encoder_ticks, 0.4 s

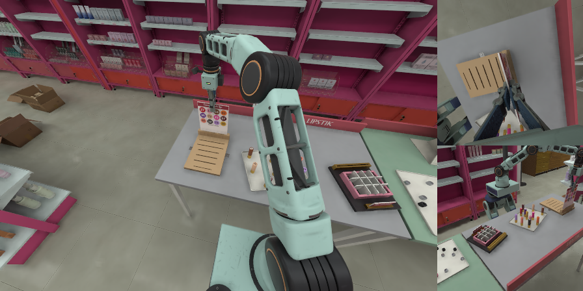R joints -21 49 18 52 -14 81 -54, 590 313 219, 0 0 -100, 100 -2 0, 2. Torso joints 361. Base. Camera -5 152 672, 62 14 -77, 22 -98 0
1805,2609,2249,2640,1893,2964,1439,2,361,0,0,2048

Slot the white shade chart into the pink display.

1801,2594,2251,2536,1897,3081,1418,0,361,0,0,2048
